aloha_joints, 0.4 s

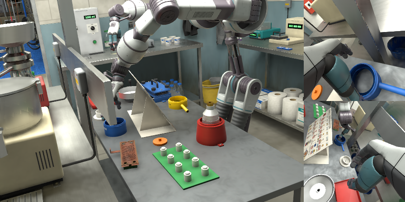R joints 131 89 -115 111 111 -61 -33, 548 -458 384, 0 0 -100, 64 77 0, 34, tips 22 31 153, 34 85 154, 9 85 154. L joints 113 4 -138 84 74 -67 134, 752 3 115, 0 0 -100, -70 -71 0, 119, tips 21 23 146, 30 -139 148, 6 -140 149. Torso joints 544. Base. Camera 1121 1533 716, -35 -88 -34, -91 40 -9
[1.975, 0.067, -2.412, 1.473, 1.285, -1.163, 2.341, 1.00, 0.021, 0.023, 0.146, 0.030, -0.139, 0.148, 0.006, -0.140, 0.149, 2.285, 1.556, -2.009, 1.935, 1.933, -1.058, -0.580, 0.29, 0.022, 0.031, 0.153, 0.034, 0.085, 0.154, 0.009, 0.085, 0.154, 0.544, 0.000, 0.000, 0.000]

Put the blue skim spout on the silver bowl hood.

[1.828, 0.125, -2.296, 1.423, 1.136, -1.246, 2.326, 1.00, 0.021, 0.023, 0.146, 0.030, -0.139, 0.148, 0.006, -0.139, 0.149, 2.289, 1.558, -2.006, 1.937, 1.932, -1.061, -0.579, 0.28, 0.022, 0.031, 0.153, 0.034, 0.085, 0.154, 0.009, 0.085, 0.154, 0.543, 0.000, 0.000, 0.000]
